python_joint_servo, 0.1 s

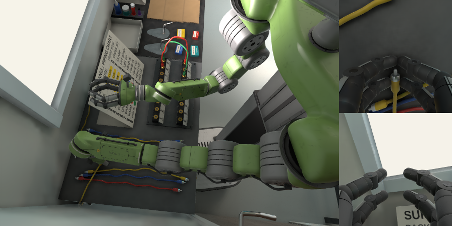R joints -17 -34 44 103 121 32 -40, 588 -138 1112, 99 -7 9, -5 -98 -21, 22, tips 19 -19 147, 18 19 147, -18 19 147, -18 -19 147. L joints -16 41 11 40 36 -112 22, 631 41 820, 0 0 -100, -86 51 0, 0, tips 19 9 145, 18 -5 145, -18 -13 146, -18 13 146. Torso joints 713. Base. Camera 379 247 1776, -7 -38 -92, -99 12 3
right.servo_j([-0.296, -0.585, 0.771, 1.797, 2.106, 0.552, -0.702])
right.gripper.move(0.022)
right.move_thumb(0.019, -0.019, 0.147)
right.move_index(0.018, 0.019, 0.147)
right.move_middle(-0.018, 0.019, 0.147)
right.move_ring(-0.018, -0.019, 0.147)
left.servo_j([-0.279, 0.716, 0.193, 0.697, 0.637, -1.961, 0.388])
left.gripper.move(0.000)
left.move_thumb(0.019, 0.009, 0.145)
left.move_index(0.018, -0.005, 0.145)
left.move_middle(-0.018, -0.013, 0.146)
left.move_ring(-0.018, 0.013, 0.146)
torso.move(0.713)
base.move(0.000, 0.000, 0.000)

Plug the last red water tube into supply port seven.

right.move_thumb(0.019, -0.020, 0.147)
right.move_ring(-0.018, -0.020, 0.147)
left.servo_j([-0.303, 0.667, 0.229, 0.735, 0.656, -1.998, 0.396])
left.move_thumb(0.019, 0.003, 0.142)
left.move_index(0.018, 0.004, 0.141)
left.move_middle(-0.018, 0.000, 0.141)
left.move_ring(-0.018, 0.000, 0.141)
